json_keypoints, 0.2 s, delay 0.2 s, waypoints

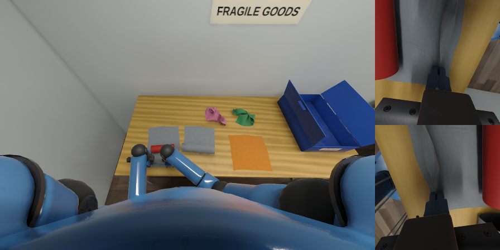R 329 105 21, 1 0 -100, 100 2 1, 2. L 330 249 22, 0 0 -100, -100 -2 0, 2. Base. Head 0 58. Camera 100 0 866, 53 0 -85, 0 -100 0
{"right": {"points": [328.2, 105.0, 141.3, 317.9, 104.6, 21.2, 339.8, 105.1, 21.3]}, "left": {"points": [329.2, 249.1, 142.3, 318.4, 248.8, 22.2, 340.7, 249.3, 22.3]}, "base": [0.0, 0.0, 0.000], "head": [-0.001, 1.011]}

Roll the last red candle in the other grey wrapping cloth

{"right": {"points": [340.1, 105.4, 170.3, 330.1, 104.9, 50.3, 350.1, 104.9, 50.3]}, "left": {"points": [341.1, 249.3, 170.3, 330.8, 249.4, 50.4, 350.8, 249.3, 50.3]}, "base": [0.0, 0.2, 0.000]}
